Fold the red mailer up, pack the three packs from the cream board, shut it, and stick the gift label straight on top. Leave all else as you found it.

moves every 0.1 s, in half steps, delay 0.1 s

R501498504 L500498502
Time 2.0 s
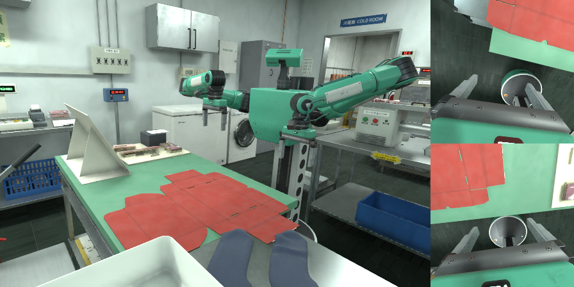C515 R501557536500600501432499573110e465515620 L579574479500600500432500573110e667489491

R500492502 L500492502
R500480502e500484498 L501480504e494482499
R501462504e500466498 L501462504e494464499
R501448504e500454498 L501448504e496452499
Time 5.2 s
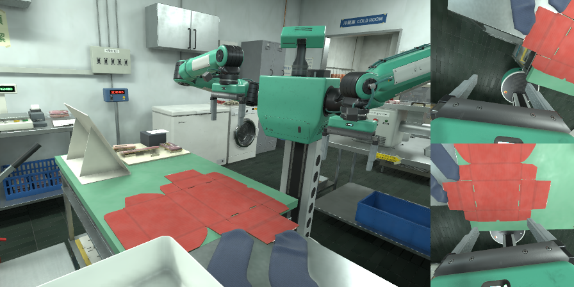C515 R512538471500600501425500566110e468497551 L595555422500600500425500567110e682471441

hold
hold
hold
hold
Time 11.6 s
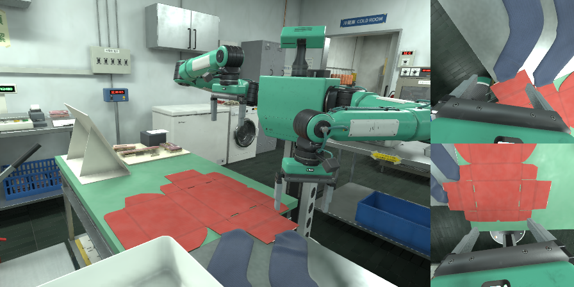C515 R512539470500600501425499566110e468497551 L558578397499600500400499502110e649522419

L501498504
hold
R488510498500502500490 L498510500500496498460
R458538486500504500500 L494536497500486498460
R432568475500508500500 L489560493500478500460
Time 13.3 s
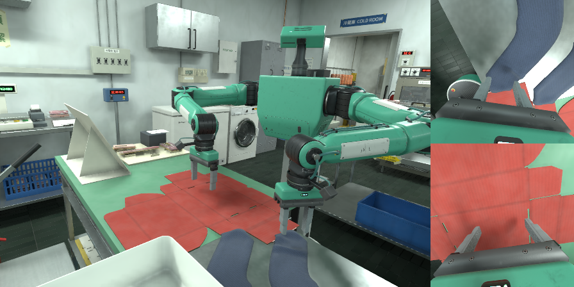C515 R494594463500600500437500577100e465525551 L555594395500600500401500484050e645529419

L500498502
R500498502
R501496504
hold
hold
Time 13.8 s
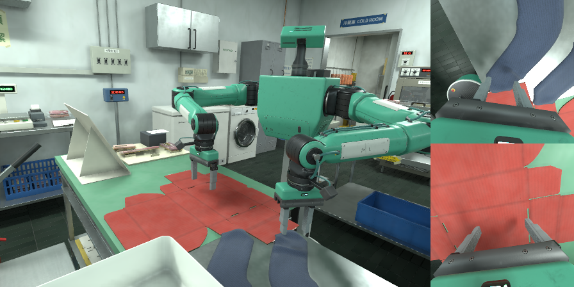C515 R494593463500600500437500577100e465525551 L555594395500600500401500484050e645529419

hold
R500528502 L499526504
R500556502 L497550506498502500500
R500556502 L499554504e488518502
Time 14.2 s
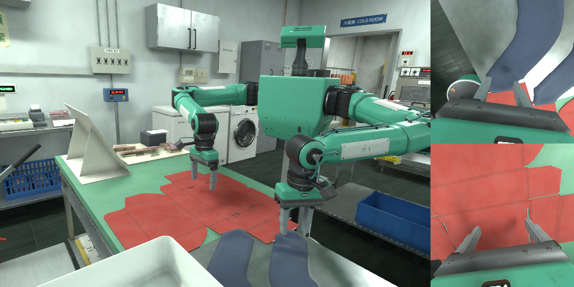C515 R494597463500600501437500577100e465528551 L555597395500600500401500484050e644532420

R498534502 L498534502500502500486
R501518504 L500514502500500500500
R501512504 L503506504500500500490
R500514502 L503506504500500500490
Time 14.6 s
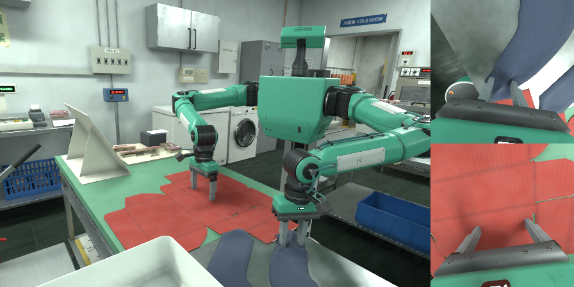C515 R494604463500600500437500577100e465531550 L555603395500600500401500485036e644532420

R500518502 L502506502500500500490
R500520502 L500506502500500500490
L500506502500500498490
L500506502500500498490
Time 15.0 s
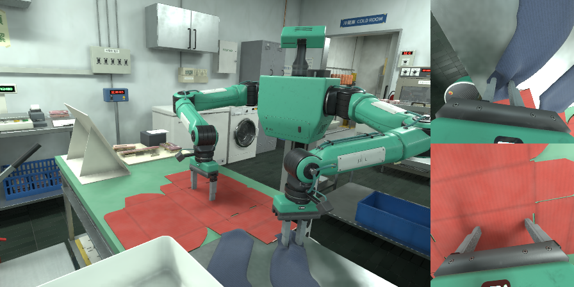C515 R494604463500600500437500577100e466531550 L555603396499600500401499485024e644533420

L500506500502500500491
L502506500502500500500
L502506502500500498495
hold
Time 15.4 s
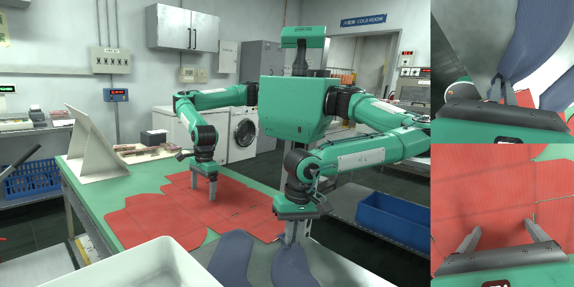C515 R494604463500600500437500577100e466531550 L555603396500600500401500484009e643533420

hold
hold
L502504500
L503498495
L509492491
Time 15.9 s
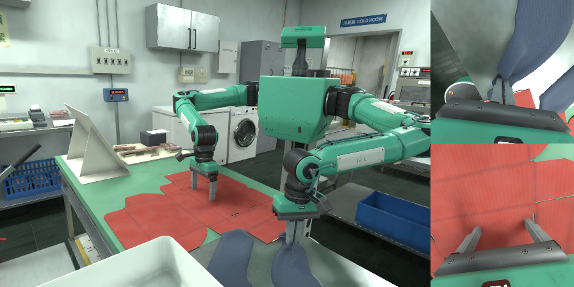C515 R494604463500600500437500577100e466531550 L555603395500600499401500484004e643533420

L512490484
L513492480
L515496476500500500500
L517496476500500500531
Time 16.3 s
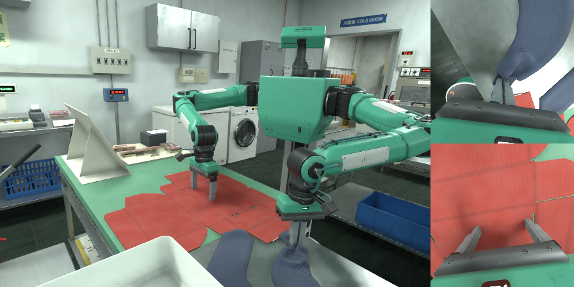C515 R494604463500600501437500577100e466531550 L557602393500600500401500485004e645532420

L515498480
hold
hold
L496494503
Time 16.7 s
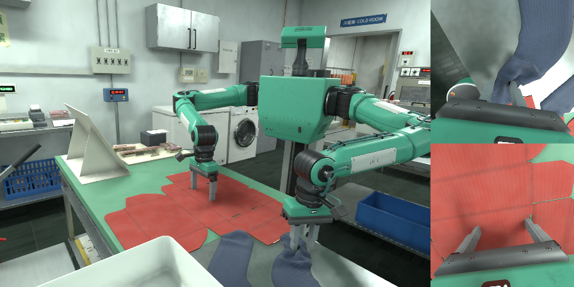C515 R493604463500600500437500577100e465531550 L559601389500600500401500485035e646532420

L498474502
L490452501500500500515
L448450505
L399462512e397484502
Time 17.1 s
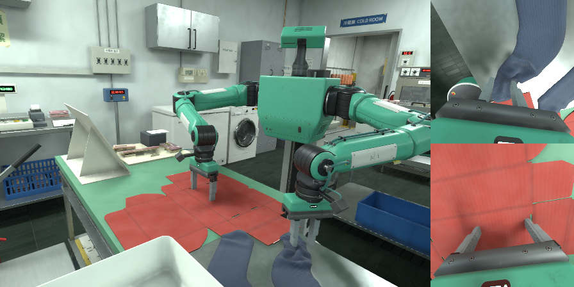C515 R493604463500600500437500577100e466531550 L559597389500600500401500485047e646530420

L369482518
L365496516
L369506514
L379508512
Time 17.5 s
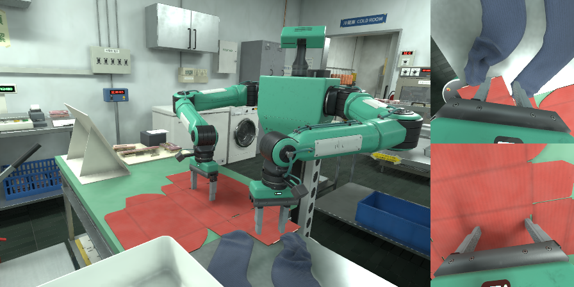C515 R493604463500600501437500577100e466531550 L532592392500600501401500485050e616530424

L421506511
L469502506
L500500498
hold
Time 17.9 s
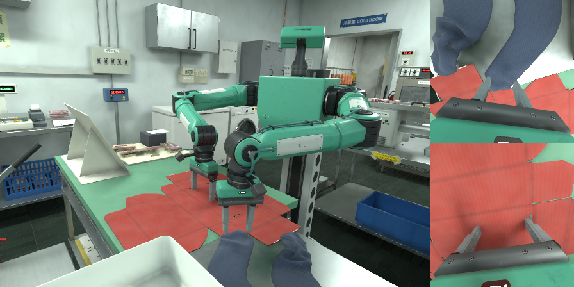C515 R493604463500600501437500577100e466531550 L518593394500600500401501485050e604530428

L502506502500496500500
R503522504 L507528507500474500500e502508500
R501526504 L514552510500454500500
R501528504 L513554508500464500500
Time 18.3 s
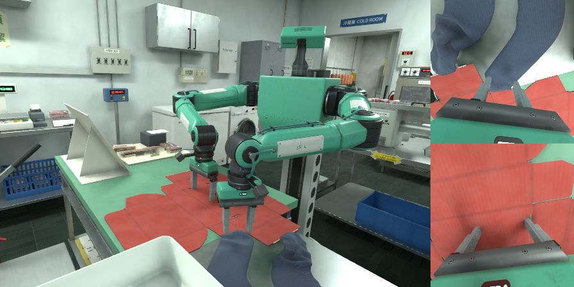C515 R493604463500600500437500577100e466531550 L519595394500600500403500478050e605531427

R501530504 L505540505500486500486
R501532504 L498520500
hold
hold
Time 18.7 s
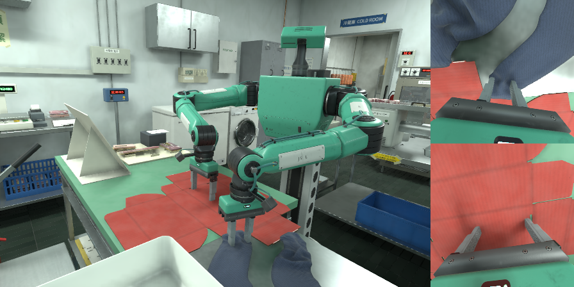C515 R493604463500600500437500577100e466531550 L520603395500600500407500462036e606535427

L500508500500500500490
L500508500500500498490
L500508500500500498495
hold
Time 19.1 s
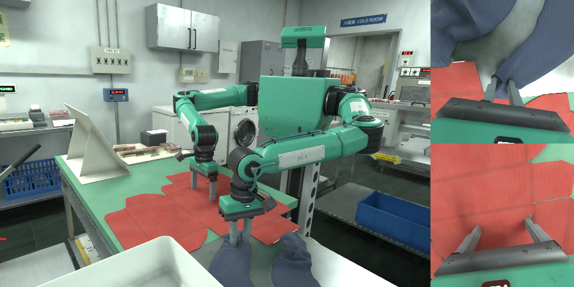C515 R493604463500600500437500577100e466531550 L520603395500600500408500462026e606535428

L502508502500500500490
L502508502500500500490
L502508500502500500496
hold
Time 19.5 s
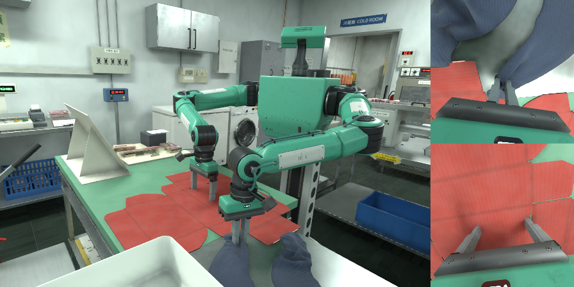C515 R493604463500600500437500577100e466531550 L520603395500600499408499462012e607535427

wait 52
L502506500
L503502495
L505496489500502498495
L508496483
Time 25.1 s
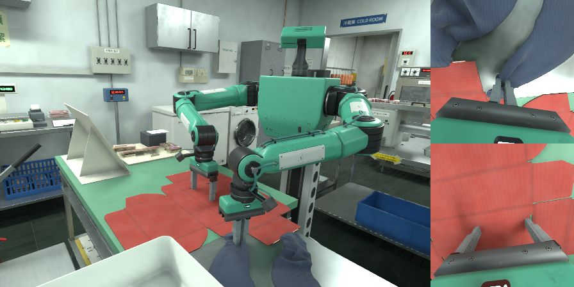C515 R493604463500600500437500577100e466531550 L520603395500600500408500462008e606535427

L507498479
L509500477
L511500474
L513500474
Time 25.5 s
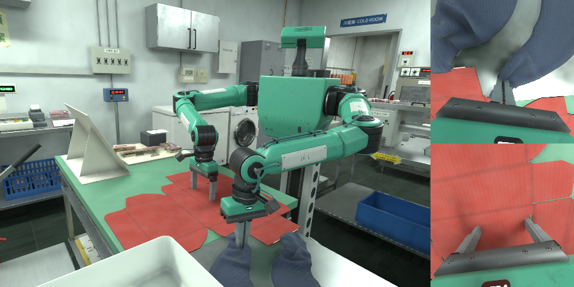C515 R493604463500600500437500577100e466531550 L521602391500600501407500463004e606535428

L511500474
L512500472
L512500472
hold
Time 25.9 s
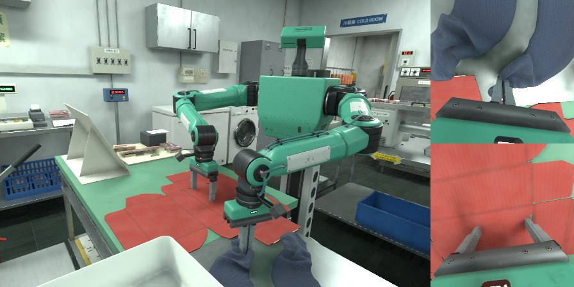C515 R493604463500600500437500577100e466531550 L524602386500600500407500462004e606535428

hold
L498502500
hold
hold
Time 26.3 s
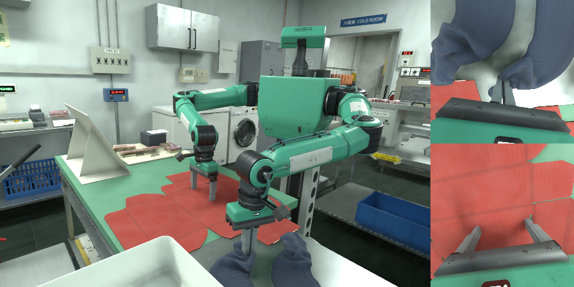C515 R493604463500600500437500577100e466531550 L524602384500600500407500462004e606535428

hold
hold
L500502498
L500504498
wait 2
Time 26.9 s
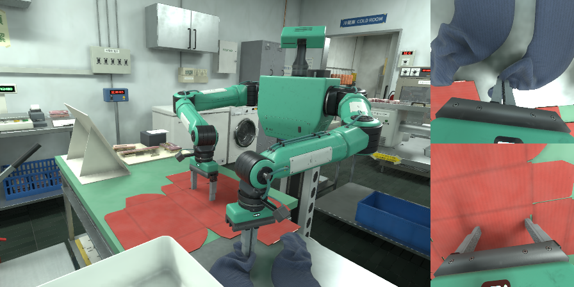C515 R493604463500600500437500577100e466531550 L524602384500600500407500462004e605535428

hold
L493502519
L486504534500498500526
L488504530
L495502511500500500500
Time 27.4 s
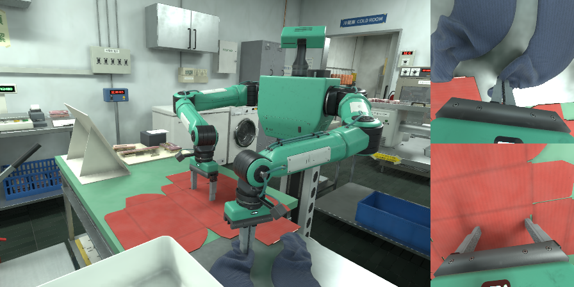C515 R493604463500600500437500577100e466531550 L523602388500600500407500462010e606535428

hold
L498496500500500500510
L498474500
L506450501500500500506e511468492
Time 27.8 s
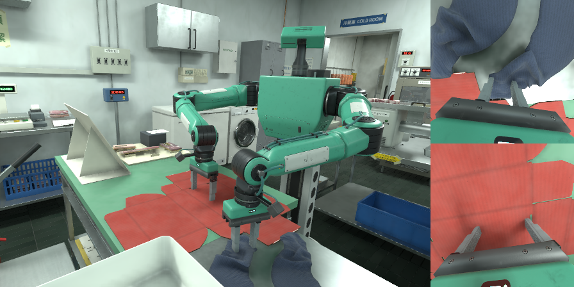C515 R493604463500600500437500577100e466531550 L522602389500600500408500462040e606534427

L546446510500496500500
L592458520500490500500
L619480528502488500500
L617496532502488500500
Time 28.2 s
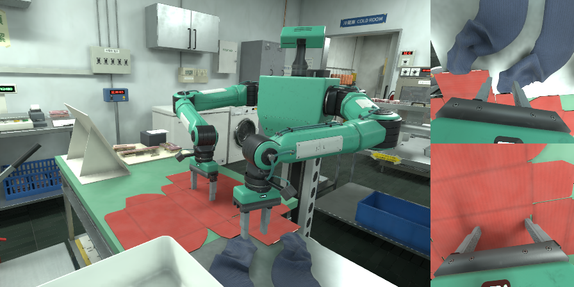C515 R493604463500600500437500577100e466531550 L532593391500600499409500459046e619529423

L610522536502488500500e615504488
L595538533502488500500
L560542522502492498500
L521536509502496498500
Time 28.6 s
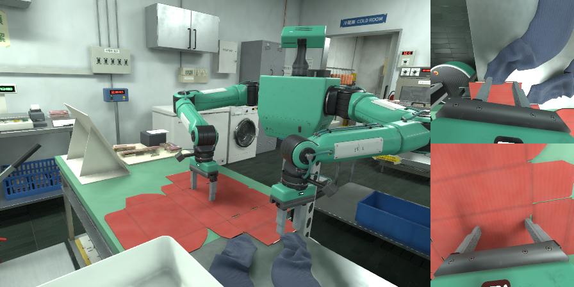C515 R493604463500600500437500577100e466531550 L556597399500600500413499451046e647531420

L500534502
L498534502500498500487
L500522502
hold
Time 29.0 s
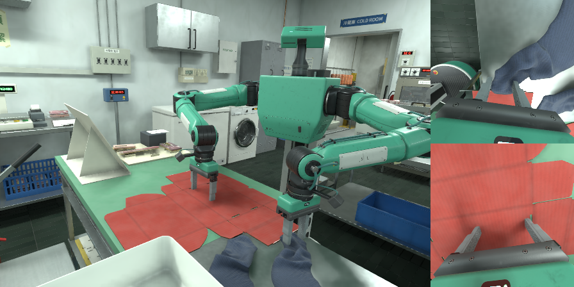C515 R493604463500600500437500577100e466531550 L557603399500600500414500449045e647533420

hold
L502508500502500498490
L502508500502500498490
L502510500502500498496
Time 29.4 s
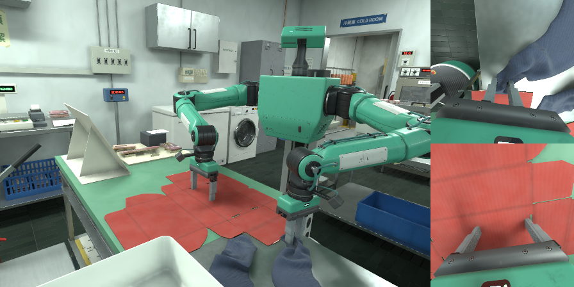C515 R493604463500600500437500577100e466531550 L557603399499600500414499449024e647533420

hold
L502508502500500498490
hold
L502510502502500498497
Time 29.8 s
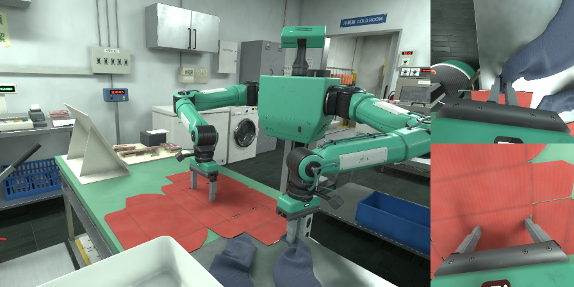C515 R493604463500600500437500577100e466531550 L557603399499600500414499449011e647533420

hold
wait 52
L504508499
L508504497
L511498492
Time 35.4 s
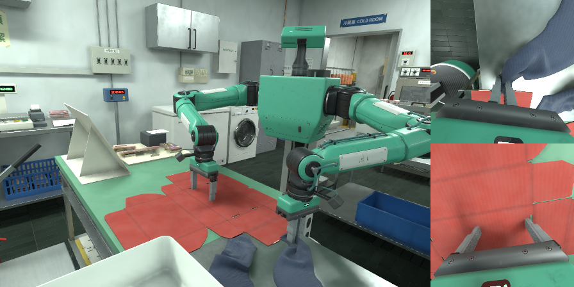C515 R494604463500600500437500577100e466531550 L557603399499600500414499449008e647533420

L514498486
L518498481500500498500
L517500479
L517500479500500498495
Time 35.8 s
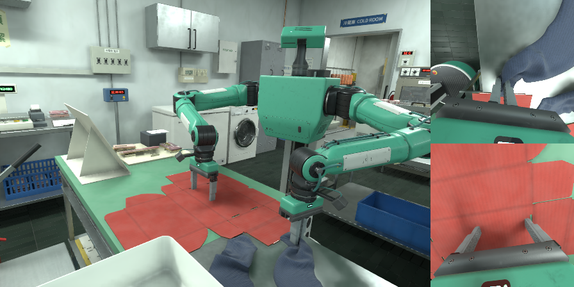C515 R494604463500600500437500577100e466531550 L559602397499600500414500449008e648533420

L517500479
L517502479
R501532504 L516502482
hold
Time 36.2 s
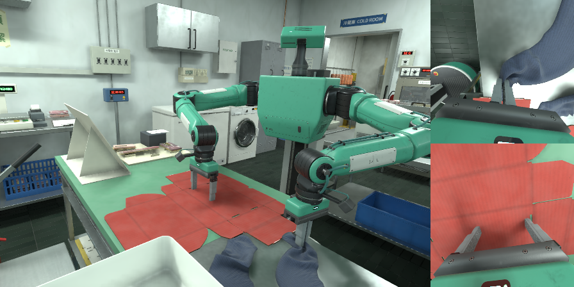C515 R494604463500600500437500577100e466531550 L561602394499600501413500450004e650533420

L505502495498500498500
hold
hold
hold
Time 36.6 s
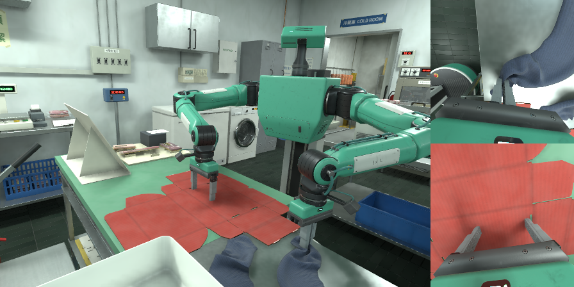C515 R494604463500600500437500577100e466531550 L563602392500600500414500450004e650533420

R501498504 L495502505
R502468512500500500460 L493502507500500500526
R504452556498500500460 L495502509
R508454606498500500460 L499496508500500500525
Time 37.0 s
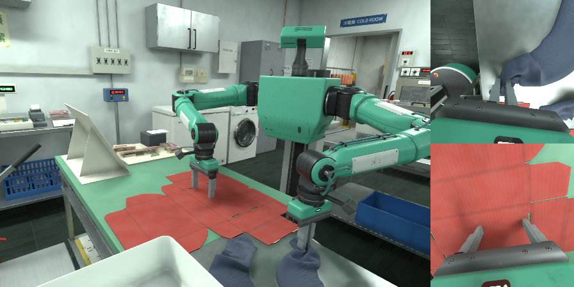C515 R494600464500600501437499577079e465530551 L562603392500600500414500449021e650533420

R506464636498500500460 L501470508e496486499
R507470638500500498460 L501450508500506500490e502472498
R507474638502500498465e464480610 L506450529500532500465e512474498
R509482638502500500500 L510468557500560500500
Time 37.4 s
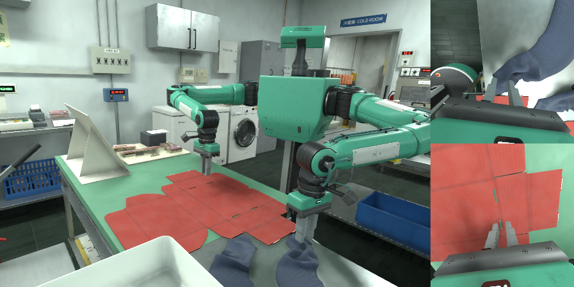C515 R495593494500600499437500577000e454524577 L562595395500600500410500457005e652529420

R508500636 L510480573500576500500
R507520626 L510484575500580500500
R505520580 L507490578500580500500
R502510532 L505498578500578500500e508498501
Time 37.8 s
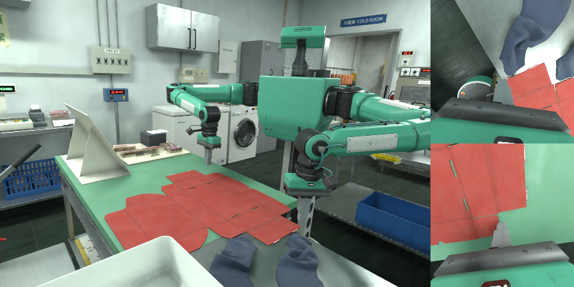C515 R497594517500600499437500577000e451524594 L564592409500600500400500505000e656528420

L504504576500578500500e500496500
L504506574502578500500
L502508576502578500500
R500498502 L502508574500574500500
